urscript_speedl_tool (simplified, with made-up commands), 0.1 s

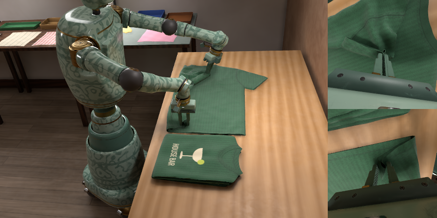R 6 974 1315, -1 100 0, -99 -1 16, 24. L 167 944 1761, -33 94 6, 67 19 72, 4. Base. Camera 993, -5 56 83, 100 10 0

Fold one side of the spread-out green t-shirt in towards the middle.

right: speedl(in_tool([0.004, 0.001, 0.002, -0.03, 0.00, 0.00]), a=5)
right: rq_move(214)
left: speedl(in_tool([0.000, 0.000, 0.000, 0.00, 0.00, 0.00]), a=5)
left: rq_move(241)
set_base([0.000, 0.000, 0.00])
